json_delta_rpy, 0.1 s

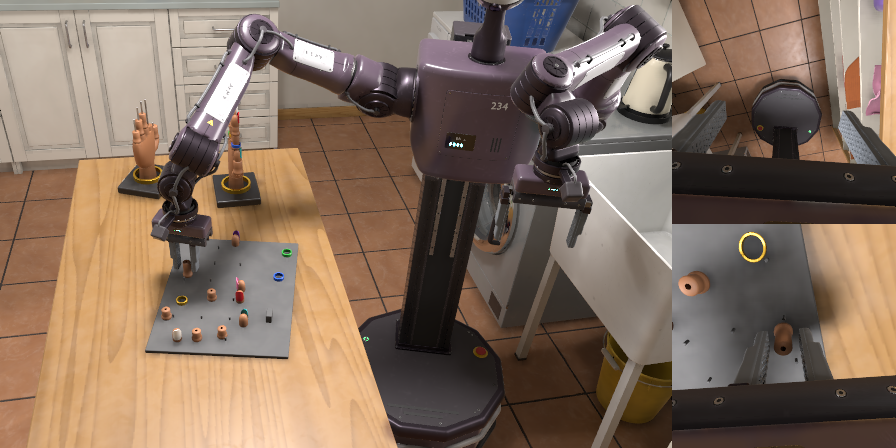R 409 -592 921, 0 0 -100, -8 -100 0, 28. L 538 61 1185, 0 0 -100, 0 -100 0, 110. Base. Camera 1448 -215 1829, -81 -5 -59, -11 99 6

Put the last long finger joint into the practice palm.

{"right": {"grip": 0.00}}
